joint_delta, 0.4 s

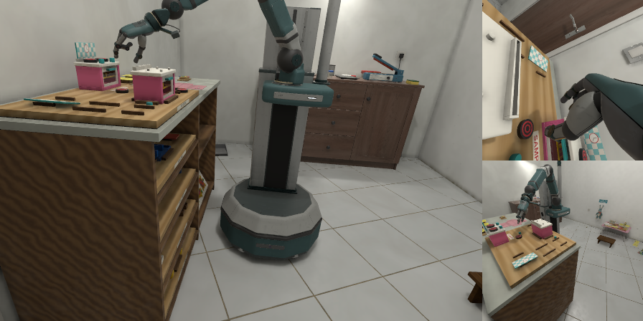R joints 62 25 95 7 -28, 371 -591 950, -10 -42 -90, 76 -62 20, 35, tips 15 12 125, 15 81 125, 6 43 75. Torso joints 489. Base. Camera 1357 -103 1012, -92 -6 -39, -9 99 6

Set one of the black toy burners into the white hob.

R511590489430278501t500499500i500501500m500500500 B500500500
